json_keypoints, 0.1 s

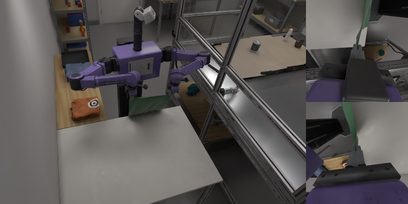R 324 -142 269, -15 4 -99, 96 -24 -16, 2. L 395 131 280, -16 3 -99, -96 24 16, 2. Base. Camera 1357 -528 1329, -63 34 -70, 41 91 7
{"right": {"points": [342.3, -146.7, 387.0, 313.1, -139.8, 270.3, 334.4, -145.1, 266.8]}, "left": {"points": [413.3, 127.3, 398.0, 384.1, 134.0, 281.3, 404.9, 128.8, 277.8]}, "base": [0.0, 0.0, 0.000]}

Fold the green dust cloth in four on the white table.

{"right": {"points": [344.0, -146.4, 386.8, 322.1, -139.5, 268.6, 340.9, -145.9, 266.4]}, "left": {"points": [437.7, 121.1, 397.9, 416.6, 128.0, 279.6, 435.3, 121.5, 277.5]}}
